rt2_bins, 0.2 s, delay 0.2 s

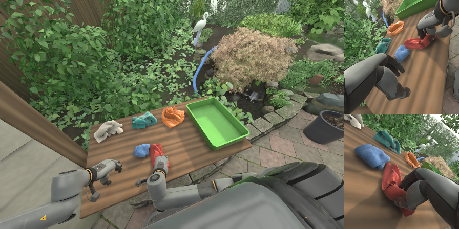R 379 -42 33, 17 -7 -98, 90 -40 18, 19, tips 16 28 124, 25 64 125, 6 63 125, -14 62 121. L 374 191 125, -6 6 -100, -76 64 9, 44, tips 17 -16 123, 26 -77 125, 6 -77 125, -15 -77 121. Base. Camera 125 -26 745, 64 -23 -73, -33 -94 0

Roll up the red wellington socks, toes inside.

0 129 128 130 137 147 128 255 128 126 128 128 126 128 128 125 128 128 125 128 128 128 128 128 128 128 136 128 128 128 128 128 128 128 128 128 128 128 128 128 128 128
